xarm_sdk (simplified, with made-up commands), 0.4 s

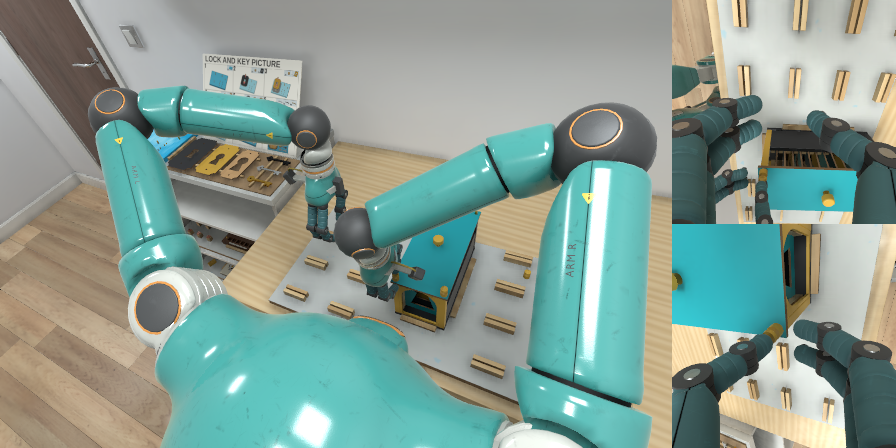R 335 52 171, 37 0 -93, -93 1 -37, 17, tips 0 -18 145, 12 16 147, -12 16 146. L 380 197 223, 0 0 -100, 100 1 0, 36, tips 0 28 145, 12 -26 146, -12 -26 147. Base. Camera -70 -161 798, 56 43 -71, 47 -87 -16
right.set_servo_cartesian([335.3, 51.6, 171.4, -158.4, 0.3, -90.3])
right.set_gripper_position(113)
right.move_thumb(0.0, -18.1, 144.7)
right.move_index(11.5, 15.8, 146.8)
right.move_middle(-11.5, 15.7, 146.3)
left.set_servo_cartesian([379.6, 196.9, 223.5, 179.8, 0.2, 90.4])
left.set_gripper_position(246)
left.move_thumb(0.0, 27.7, 145.3)
left.move_index(11.5, -25.6, 146.4)
left.move_middle(-11.5, -26.1, 146.8)
base.move(0.0, 0.0, 0.0)

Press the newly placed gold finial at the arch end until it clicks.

right.set_servo_cartesian([336.2, 50.7, 175.2, -159.3, 0.0, -90.2])
right.set_gripper_position(100)
right.move_thumb(0.0, -16.7, 146.3)
right.move_index(11.5, 16.4, 146.0)
right.move_middle(-11.5, 15.5, 146.6)
left.set_servo_cartesian([380.6, 197.1, 223.5, 179.7, 0.3, 90.4])
left.set_gripper_position(245)
left.move_thumb(0.0, 28.1, 145.3)
left.move_index(11.5, -25.7, 146.3)
left.move_middle(-11.5, -26.3, 146.8)
base.move(-0.1, -0.1, 0.0)
